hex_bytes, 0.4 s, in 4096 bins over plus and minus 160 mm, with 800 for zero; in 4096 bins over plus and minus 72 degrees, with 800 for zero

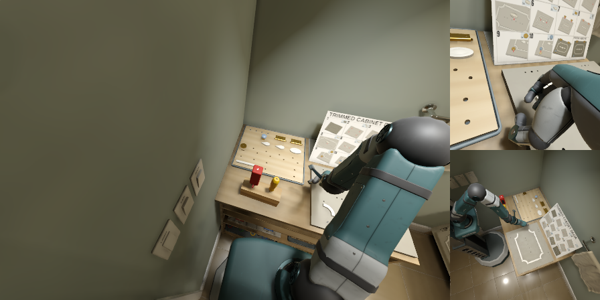R 448 763 419, -24 93 29, 88 8 46, 12, tips 17 28 107, 18 66 108, 6 43 74. Base. Camera 837, 0 78 62, 100 0 0

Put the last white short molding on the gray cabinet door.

B3F50C9BE8A178068EE0B800800800800800800800800800800800800
